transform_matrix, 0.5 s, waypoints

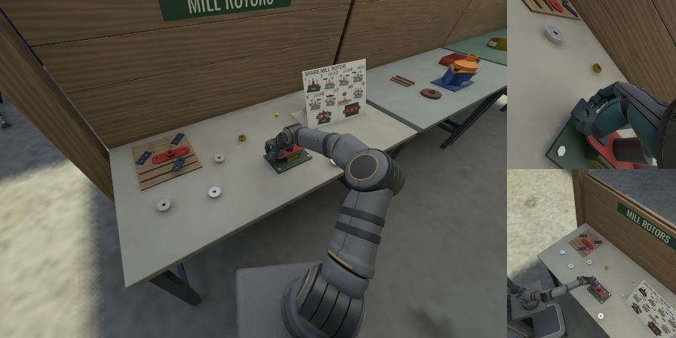R 620 10 62, 1 -5 -100, 91 42 -1, 29, tips 13 18 104, 18 59 105, 4 60 105. Base. Head -6 49. Camera 18 151 670, 66 -6 -75, -10 -100 0
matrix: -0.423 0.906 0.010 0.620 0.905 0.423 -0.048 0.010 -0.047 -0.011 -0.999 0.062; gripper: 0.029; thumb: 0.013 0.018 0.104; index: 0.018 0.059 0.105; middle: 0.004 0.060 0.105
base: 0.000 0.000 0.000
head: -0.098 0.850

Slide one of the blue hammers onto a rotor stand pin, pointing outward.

matrix: -0.423 0.906 0.010 0.620 0.905 0.423 -0.048 0.010 -0.048 -0.011 -0.999 0.063; gripper: 0.037; thumb: 0.013 0.012 0.104; index: 0.018 0.065 0.105; middle: 0.004 0.066 0.105
head: -0.101 0.849
